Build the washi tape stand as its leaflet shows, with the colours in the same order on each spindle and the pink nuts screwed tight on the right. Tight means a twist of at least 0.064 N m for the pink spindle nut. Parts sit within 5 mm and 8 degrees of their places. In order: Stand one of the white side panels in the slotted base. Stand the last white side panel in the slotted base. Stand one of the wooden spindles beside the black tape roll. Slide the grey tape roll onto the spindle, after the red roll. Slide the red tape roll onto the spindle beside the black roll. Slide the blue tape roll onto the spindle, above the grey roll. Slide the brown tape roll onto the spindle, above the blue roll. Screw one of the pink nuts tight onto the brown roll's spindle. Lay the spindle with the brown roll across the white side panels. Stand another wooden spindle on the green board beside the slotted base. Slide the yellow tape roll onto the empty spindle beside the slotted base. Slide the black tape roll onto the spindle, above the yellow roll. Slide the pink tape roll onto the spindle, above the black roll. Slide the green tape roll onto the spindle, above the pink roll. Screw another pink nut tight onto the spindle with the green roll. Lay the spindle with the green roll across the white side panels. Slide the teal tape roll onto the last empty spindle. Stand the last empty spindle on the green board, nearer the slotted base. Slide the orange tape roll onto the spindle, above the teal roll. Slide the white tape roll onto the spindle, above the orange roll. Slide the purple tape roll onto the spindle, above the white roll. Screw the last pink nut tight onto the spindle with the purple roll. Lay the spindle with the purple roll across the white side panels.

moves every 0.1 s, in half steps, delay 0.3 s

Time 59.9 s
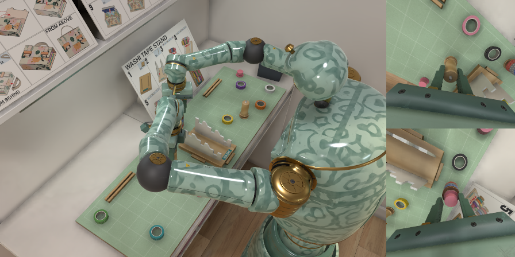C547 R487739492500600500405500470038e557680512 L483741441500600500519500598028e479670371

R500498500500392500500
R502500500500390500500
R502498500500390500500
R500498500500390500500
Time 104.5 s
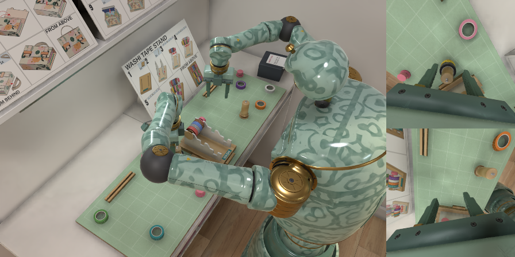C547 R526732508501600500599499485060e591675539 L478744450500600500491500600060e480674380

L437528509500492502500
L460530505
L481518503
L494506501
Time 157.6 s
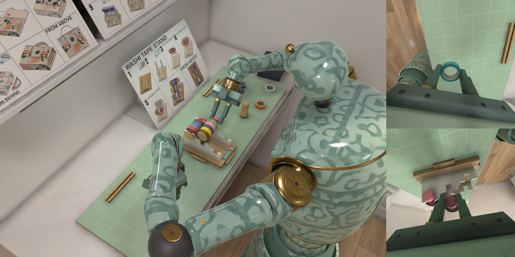C547 R522736475463571440585500447028e608710539 L484733397500600500438500579044e490670325

R500518500
R502518500
R502520500
R502522500
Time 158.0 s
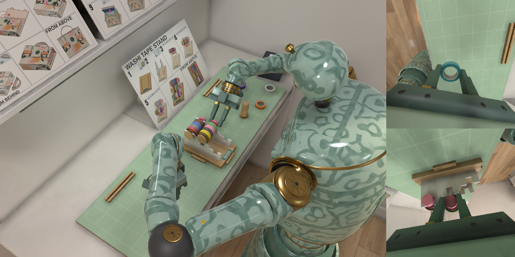C547 R522740475462570439585500447028e608713538 L484733397500600500438500578044e490670325

R500522500
R500522500
R502516500
hold
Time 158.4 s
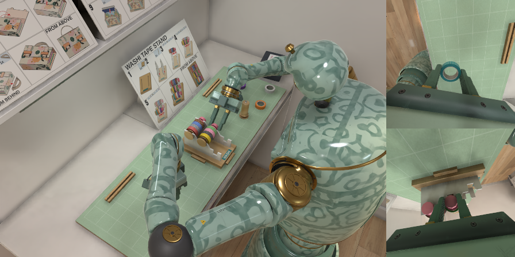C547 R522745475462570439585500447028e609715538 L484733397500600500438500578044e490670325

hold
R500500498
hold
hold
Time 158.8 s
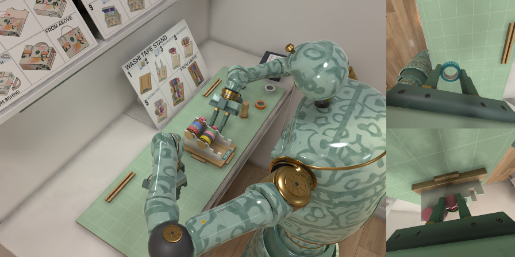C547 R522747475462570439585500447028e610715537 L484733397500600500438500578044e490670325

R500500500500500500514
hold
hold
hold
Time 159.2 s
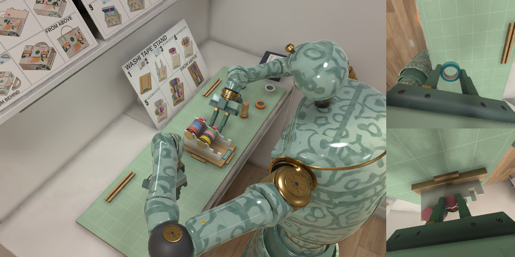C547 R522747475462570439585500447042e609715537 L484733397500600500438500578044e490670325

R502496498
R502478498
R500456500
R502442502
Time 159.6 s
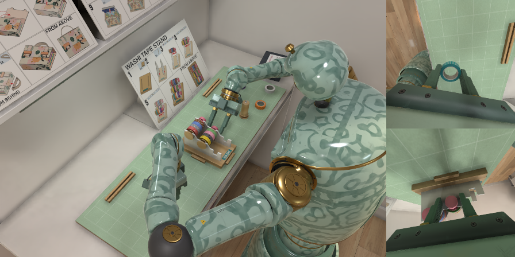C547 R522747475462570439585500447042e609715537 L484733397500600500438500578044e490670325

R507438505503500496500
R524452523514500490500
R543472542525500484500
R561484559534500478500
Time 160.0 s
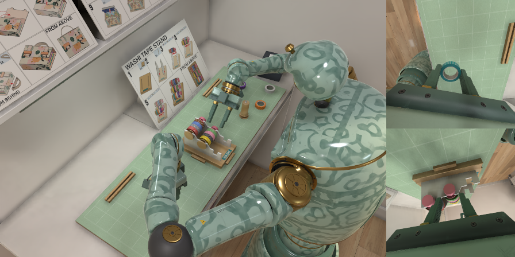C547 R523736476463571440585500447042e608710539 L484733397500600500438500578044e490670325

R573492572541500473500
R578500577544500471500
R580504579544498471500
R578508579544498469500
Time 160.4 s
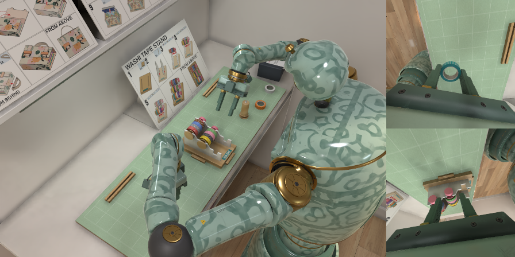C547 R535732488474588460584500446042e612698544 L484733397500600500438500578044e490670325

R572512574542500471500
R555518554532500479500
R538522537521500485500
R519514518
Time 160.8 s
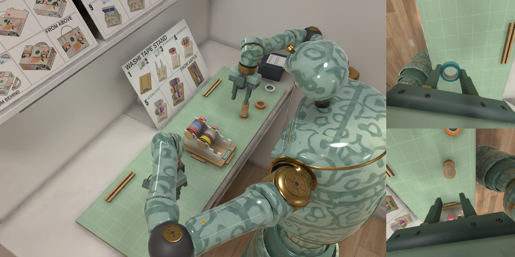C547 R551734505494599490585500447042e618688545 L484733397500600500438500578044e490670325

R507504505505500497500
hold
hold
R500500500500500500506
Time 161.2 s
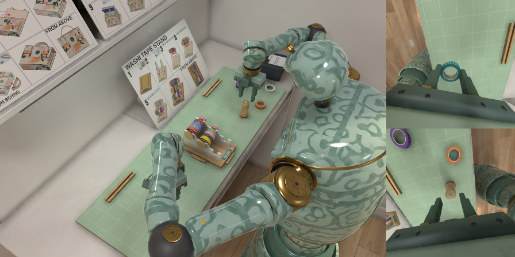C547 R556737510500600500585500447042e619686546 L484733397500600500438500578044e490670325

hold
hold
hold
R500502498
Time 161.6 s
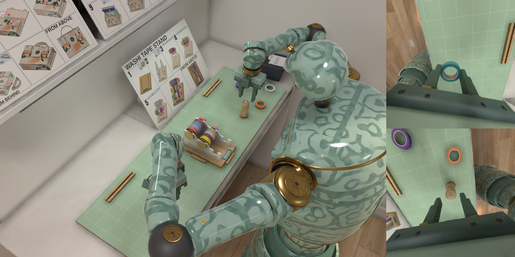C547 R556737510500600500585500447048e619686546 L484733397500600500438500578044e490670325

R500516498
R500532498
R500542500
R500544500500500500500
R502536498
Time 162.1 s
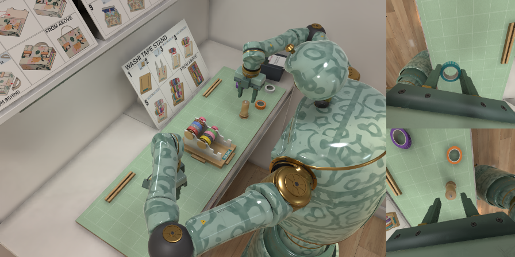C547 R556739510500600500585500447048e619688545 L484733397500600500438500578044e490670325

R502524498
R502510500
R500502500
hold
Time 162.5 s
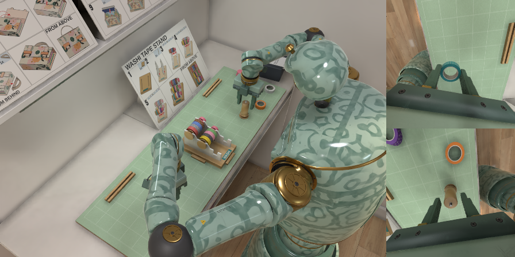C547 R556748510500600500585500447048e619691545 L484733397500600500438500578044e490670325

hold
R502500500500500500460
R502500500500500500460
R500498498500500500470
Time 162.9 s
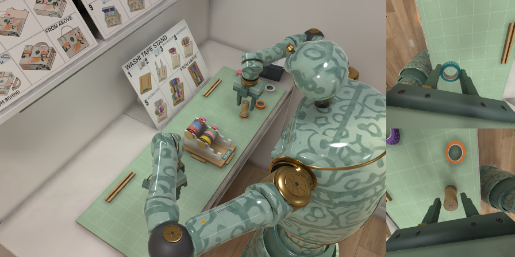C547 R556749510500600500585500447048e619692545 L484733397500600500438500578044e490670325

R500498498
R500496500
R500476500
R498454498500496500500
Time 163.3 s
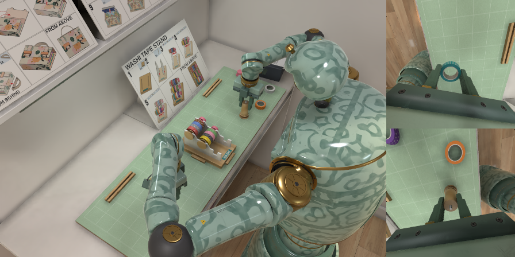C547 R556749510500600500585500447028e619692545 L484733397500600500438500578044e490670325

R493450484500480500500
R483458469500460500500
R472472452500440500500
R464486441500424500500
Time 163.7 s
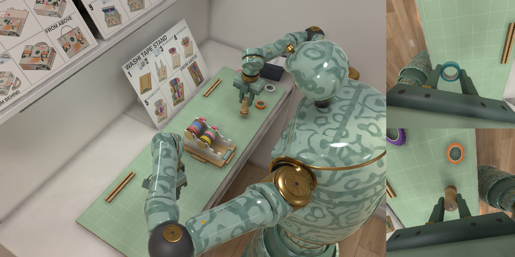C547 R555741509500600500588500452028e618688545 L484733397500600500438500578044e490670325

R460498436500418500500
R462508439500422500500
R472518452498440500500
R483524469498460500500
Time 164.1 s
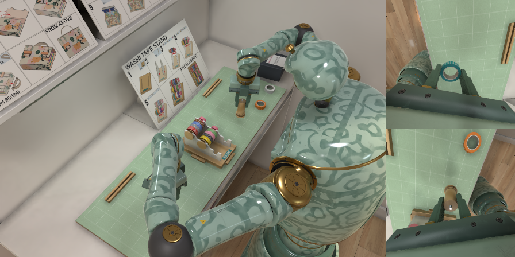C547 R547738496500600501600500504028e603685544 L484733397500600500438500578044e490670325

R493518484500480502500
R499504496500494502500
hold
hold
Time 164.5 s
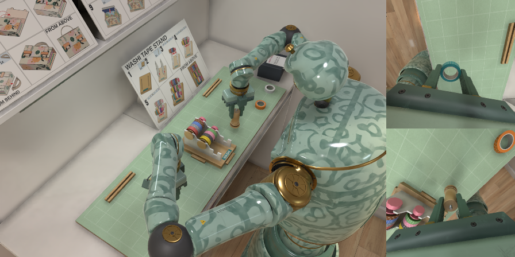C547 R543742489500600500593500537028e594686541 L484733397500600500438500579044e490670325

R500514500
R498528500
R498526500
R500518500
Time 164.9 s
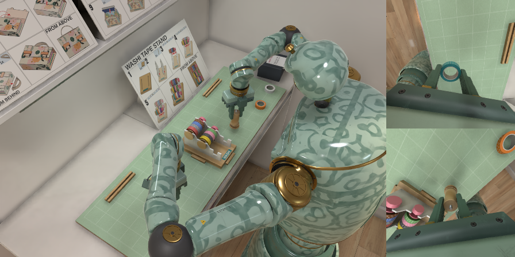C547 R543743489500600500593500537028e594687541 L484733397500600500438500578044e490670325

R502514500
R502514500
hold
hold
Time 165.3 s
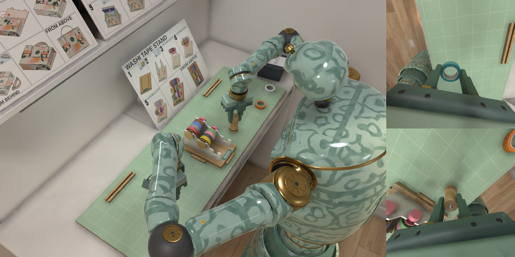C547 R543748489500600500593500537028e594689541 L484733397500600500438500578044e490670325

R500502500500500500520
hold
hold
hold
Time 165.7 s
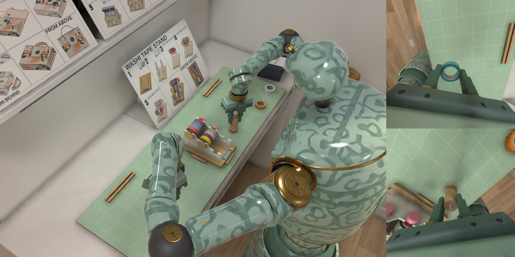C547 R543749489500600500593500537043e594690541 L484733397500600500438500578044e490670325

R502496500 L503498505
R502482500 L514498525500504500500
R502466500 L528496548500510500500
R502458502 L541494570500516500500
R505456505500502500500 L550494584502520500500
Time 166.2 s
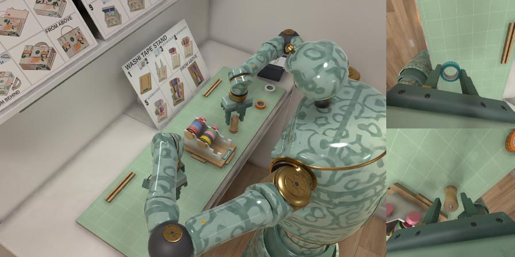C547 R543749489500600500593500537048e594689541 L484733398500600500438500579044e489670328

R512460514500506500500 L555494591502520500500
R518466523500510500500 L555494593502520498500
R528472537500514500500e545492512 L555494593502520498500
R536476547500518500500 L555494593502520500500
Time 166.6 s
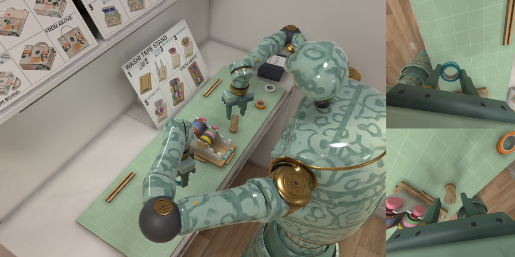C547 R544740490500600500593500536048e596684542 L493732414500600499449500586044e482666347

R543480554500522500500 L556494595502522500500e505488612
R545482559500524498500 L557496593500522500500
R546486561500526498500 L555496593502520500500
R546488561500526500500 L553496593502520498500
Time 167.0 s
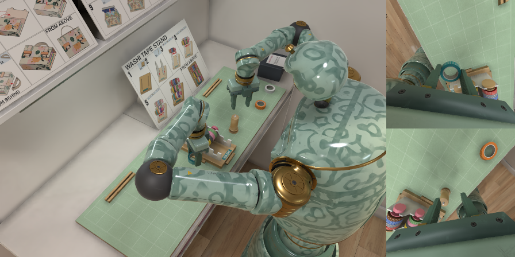C547 R550734499500600500597500524048e609682545 L505731434500600499463500593044e481664371

R546488561500526500500 L555496593502522498500
R546490563500526500500 L554496595502522500500
R546494563500524500500 L554498595502520500500
R546498561502524498500 L552500594502520500500
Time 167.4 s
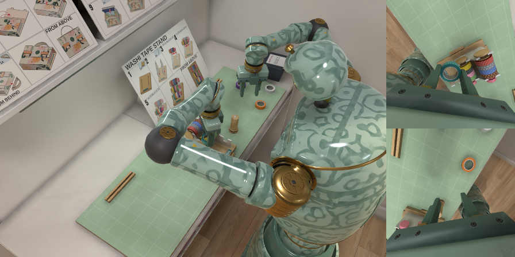C547 R560731513500600500600500505048e627681546 L517731455500600499478501597044e486664394

R543500556502522498500 L553502593502520500500
R536502549500520500500 L550506588502520500500
R528508537500516500500 L539510570502516500500
R521512528500512500500 L528512550502510500500
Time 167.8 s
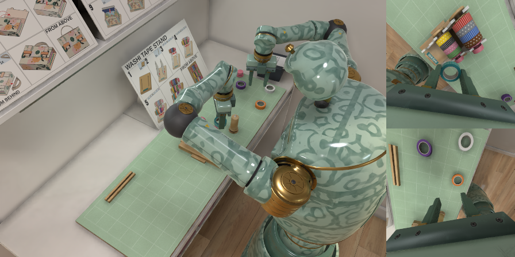C547 R569730527500600500599500486048e641681543 L528731476500600499493501600044e499665415

R512508514 L512508524502506500500
hold
L498500500
hold
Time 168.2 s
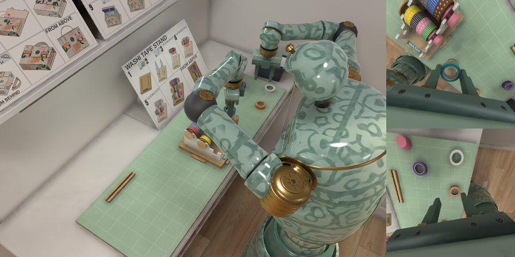C547 R575732535500600499597500475048e648682541 L536733490500600499504501600044e508667425

hold
hold
R498498498
L498498498
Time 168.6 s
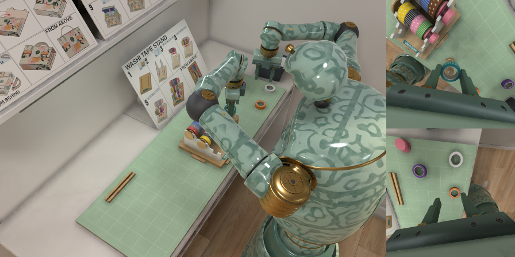C547 R575732535500600500597500476048e648682541 L536733490500600499504501600044e508667425

R500498498
hold
hold
L522506500
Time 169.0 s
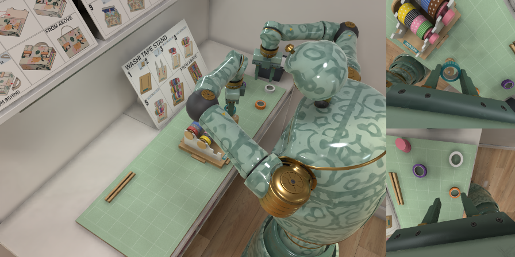C547 R575732534500600500597500476048e647682541 L536733490500600500504500600044e508667425

L541516499
L533522500
L514524498
L502522498
L500522498
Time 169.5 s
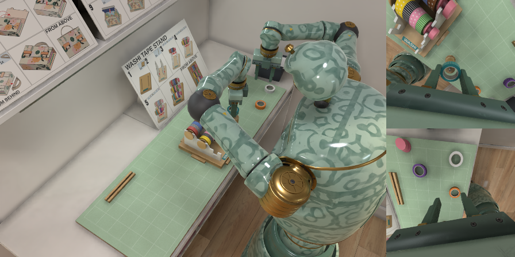C547 R575732534500600500597500476048e647682541 L541736490500600499504501600044e510669427

L502526500
L502532500
L500550498
L500564498
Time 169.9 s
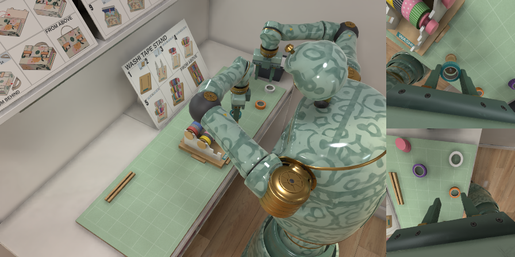C547 R575732534500600500597500476048e647682541 L542741490500600499504501600044e510672427

L502556500
L502538500
L500520498
hold
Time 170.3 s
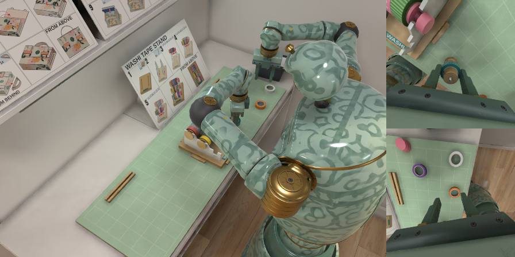C547 R575732534500600500597500476048e647682541 L542753490500600499504501600044e511680429

hold
hold
R500500498500500500512 L500498500500500500516
hold
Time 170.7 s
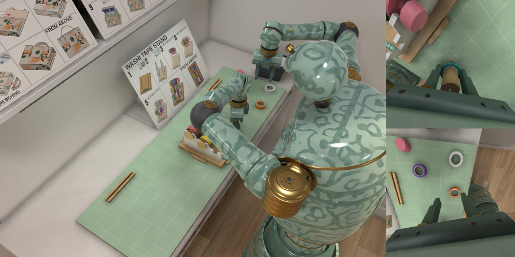C547 R575732534500600500597500476048e647682541 L542757490500600500504500600044e511681429

hold
R500498500
L500500498
hold
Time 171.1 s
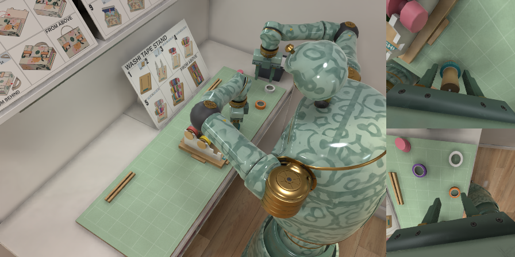C547 R575732534500600500597500476048e647682541 L542757490500600500504500600060e511681429

L500496498
L500472500
L500446500
L500428500
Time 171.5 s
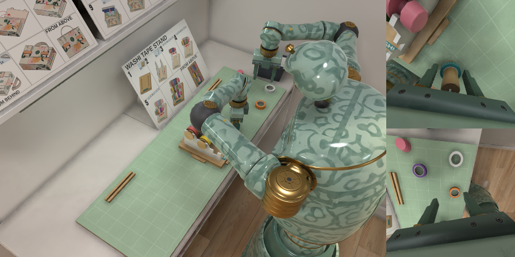C547 R575732534500600500597500476060e647682541 L542756490500600500504500600060e511681428

R500502498 L499422496
R502514490 L489436484e483466481
R501530482 L475456467
R500542476 L457468444500498500500
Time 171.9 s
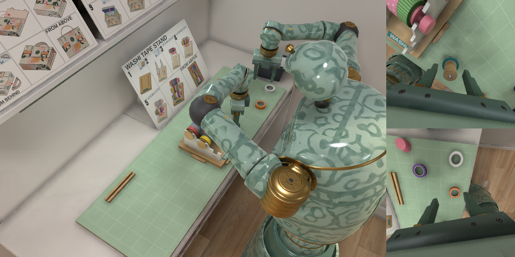C547 R575732534500600500597500476060e647682541 L542742490500600500504500600060e510672427

R501546474 L442474427
R501548472 L435476418498498500500
R503548474 L434478413498496500500
R501542480502500500500 L432478411
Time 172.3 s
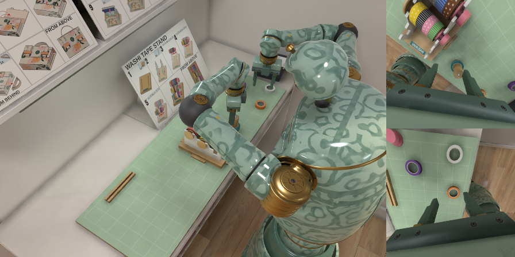C547 R575741530500600500597500476060e647683541 L533734479500600501503499600060e499666416

R500532488 L432480411498498500500
R501516494 L432482411498498500500
L432484411
R500498498 L432484413498498502500
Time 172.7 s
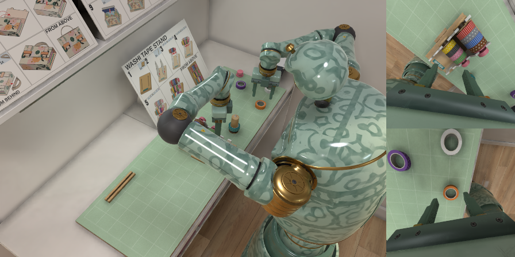C547 R575750526500600500597500476060e645685542 L519729460500600501502499600060e488662396

L432484413498496502500
L434484413498496500500
L432486411
L432488411498498500500
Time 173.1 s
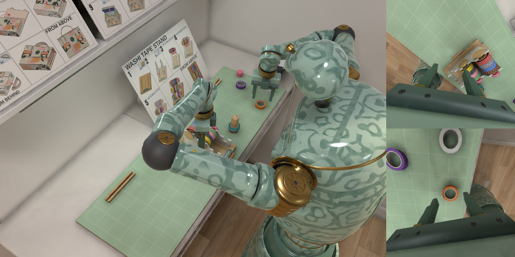C547 R575751525500600500597500476060e645686542 L504726441499600501500499600060e482659373

L430488411
L432490413498498502500
L432490413498496502500
L432492413
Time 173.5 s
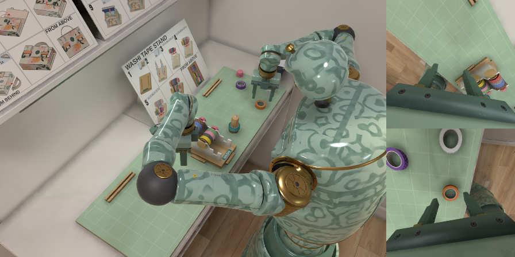C547 R575751525500600500597500476060e645686542 L490723421500600501498499600060e483659349

L434496415498498500500
L447504432498498500500
L462510451
L478506474498498502500
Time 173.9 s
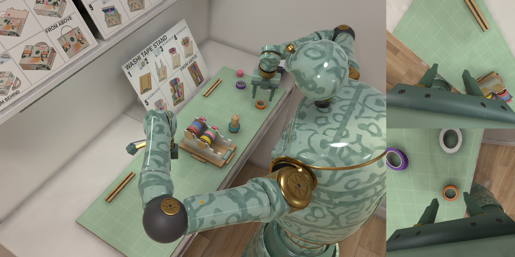C547 R575751525500600500597500476060e645686542 L475721402500600501496499600060e489662331

L494502491
hold
hold
R500526500 L500500500500500500540
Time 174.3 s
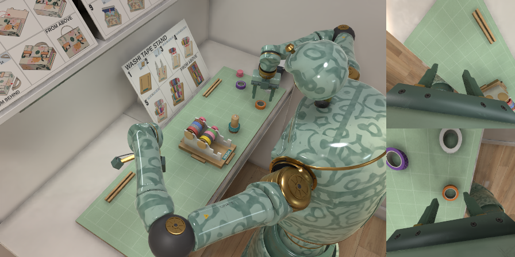C547 R575751525500600500597500476060e645686542 L470723396500600500495500600060e491664327

R500550500 L500498500500500500540
R500548500 L502498500500500500536
R502536500500502500500
R502520498
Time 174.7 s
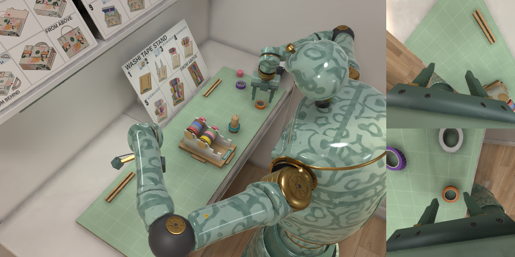C547 R575756525500600500597500476060e644687542 L470723396500600500495500600100e491664327

R500504498500500500500
R500498500
hold
hold
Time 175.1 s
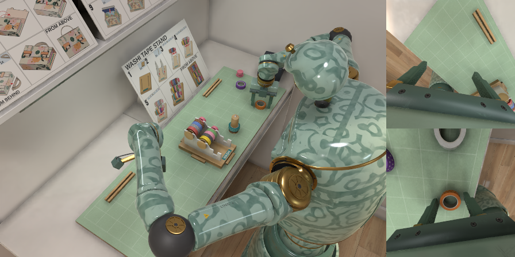C547 R575761525500600500597500475060e643688542 L470723396500600500495500600110e491664327

hold
R500500500500500500460
R500500500500500500460
R500500498500500500460
R500500498500500500490
R498488498500498500490
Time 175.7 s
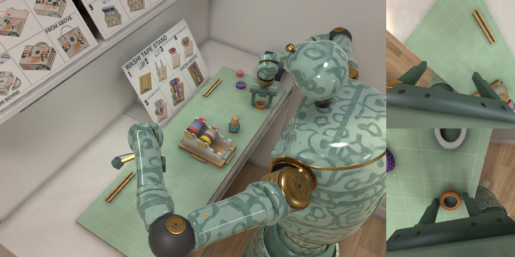C547 R575761525500600500597500475045e643688542 L470723396500600500495500600110e491664327

R495466493500496500490
R479448480500490500500
R458442462500478500500
R442442449500470500500e424488517
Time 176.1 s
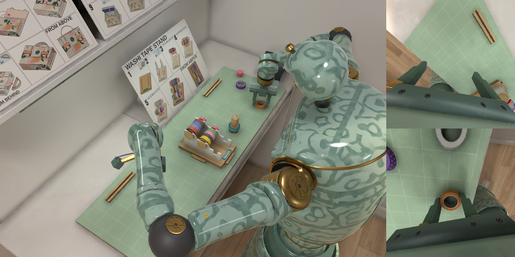C547 R574758525500600500597500476045e643688542 L470723396500600500495500600110e491664327

R435444440500466500500
R434446438500464500500
R432448437498462500500
R430454437498462500500
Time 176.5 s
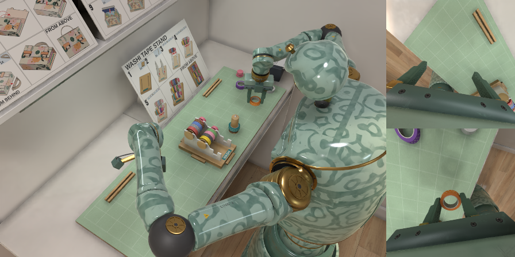C547 R563746514500600501600500497045e629685545 L470723396500600500495500600110e491664327

R430460437500464500500
R439472445500468502500
R455490458500476502500
R474500475500486502500
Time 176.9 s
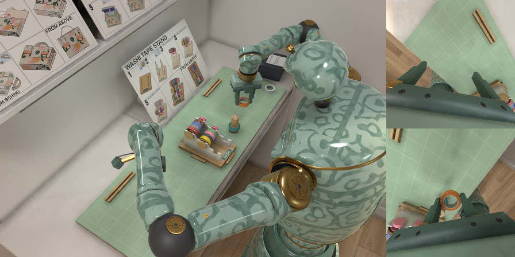C547 R548735500501600501597499525045e605681544 L470723396500600500495500600110e491664327

R490500490500494502500
hold
hold
hold
